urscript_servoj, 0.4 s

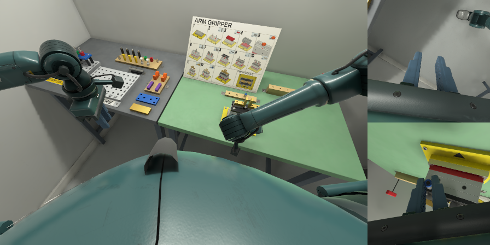R joints 87 39 -130 123 -142 102 -66, 392 -300 88, 43 -64 -64, 41 77 -50, 11. L joints 91 54 -96 118 -92 85 -26, 399 211 181, 0 0 -100, -100 -1 0, 24. Torso joints 492. Base. Head -6 55. Camera 101 -8 559, 57 -6 -82, -11 -99 0
servoj([1.5199, 0.6866, -2.2755, 2.1442, -2.4775, 1.7808, -1.1547]) # right
rq_move(229) # right
servoj([1.5821, 0.9446, -1.6780, 2.0525, -1.6115, 1.4840, -0.4551]) # left
rq_move(199) # left
set_torso([0.492])
set_base([0.000, 0.000, 0.0000])
set_head([-0.1079, 0.9583])

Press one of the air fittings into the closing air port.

servoj([1.4707, 0.6578, -2.3301, 2.0920, -2.5941, 1.7425, -1.1473]) # right
rq_move(255) # right
set_base([0.000, 0.000, 0.0001])
set_head([-0.1079, 0.9572])
